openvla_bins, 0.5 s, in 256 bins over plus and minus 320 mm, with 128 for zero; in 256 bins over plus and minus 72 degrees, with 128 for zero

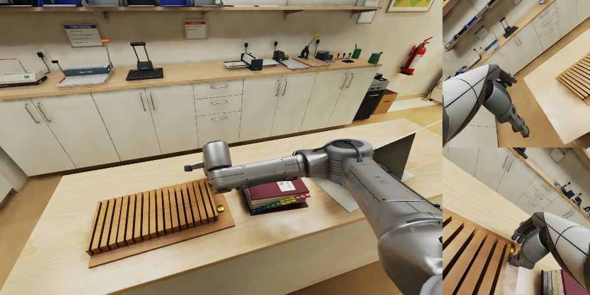R -46 120 734, 0 79 61, -15 -61 78, 36, tips 14 25 134, 25 77 136, 7 77 135, -11 43 71. L -566 55 267, 0 79 61, 21 60 -77, 104, tips 9 10 133, 25 -112 135, 6 -113 135, -11 -113 131. Base. Head -12 38. Camera 586, 0 -79 -62

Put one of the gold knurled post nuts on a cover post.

128 132 131 128 128 128 88 128 128 128 128 128 128 128 128 128 128 128 128 128 128 128 128 128 128 255 128 128 128 128 128 128 128 128 128 128 128 128 128 128 128 128 128
